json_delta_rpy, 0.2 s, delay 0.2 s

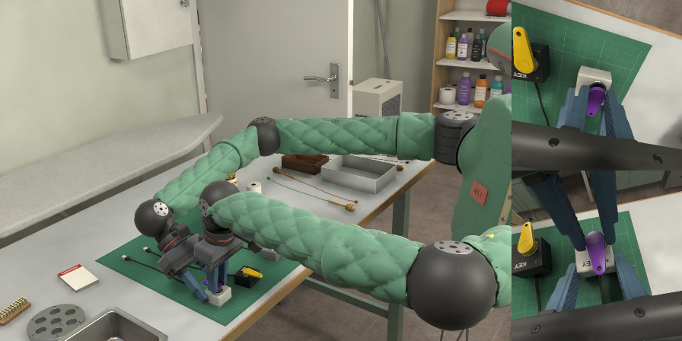R 824 -94 20, -44 60 -67, 81 59 0, 44. L 811 -68 51, 10 -12 -99, 81 59 1, 21. Camera 998 924 750, -26 -88 -40, -95 31 -6

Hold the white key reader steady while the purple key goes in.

{"right": {"grip": 0.27}, "left": {"position": {"x": 0.0, "y": 0.0, "z": -3.6}, "grip": 0.00}}
